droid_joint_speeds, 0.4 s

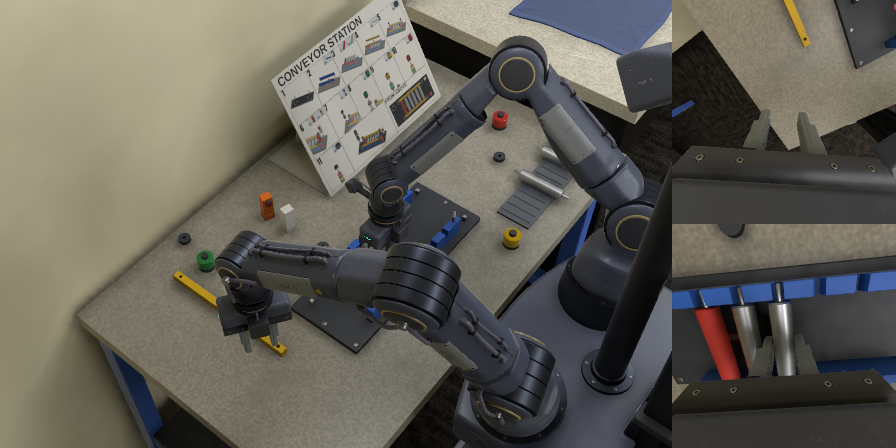R joints -19 56 9 93 -36 46 52, 463 1 50, 0 0 -100, 1 -100 0, 24. L joints 15 17 -2 95 -21 64 -42, 433 376 216, 0 0 -100, -56 -83 0, 34. Torso joints 529. Base. Camera -188 850 1447, 43 -47 -77, -76 -65 -3

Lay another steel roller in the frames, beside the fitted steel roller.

[0.00, 0.01, -0.01, 0.00, 0.00, -0.02, 0.01, 0.69, 0.00, 0.00, 0.00, 0.00, 0.00, 0.00, 0.00, 0.69, 0.000, 0.000, 0.000, 0.000]
